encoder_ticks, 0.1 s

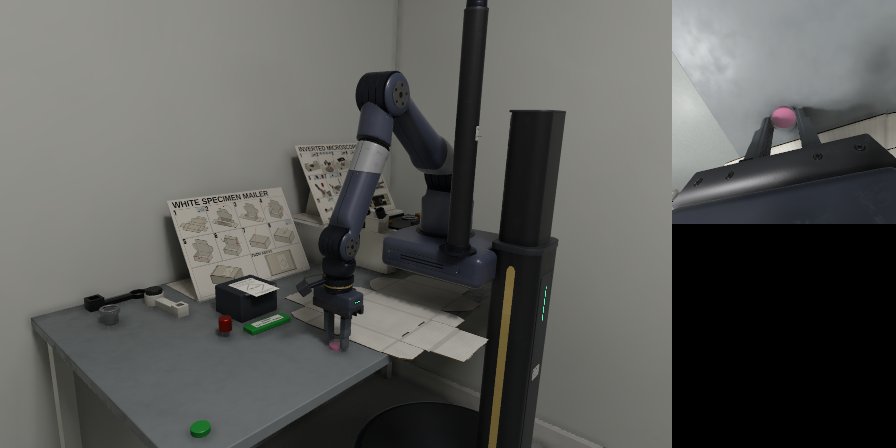R joints -89 63 88 0 28 0, 67 445 781, 0 0 -100, 100 -1 0, 34. Torso joints 571. Base. Camera -572 1160 1265, 65 -72 -22, -74 -67 2
1033,2770,3054,2042,2370,2051,34,571,0,0,2048

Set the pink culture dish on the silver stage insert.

1034,2759,3059,2042,2376,2051,32,571,0,0,2048
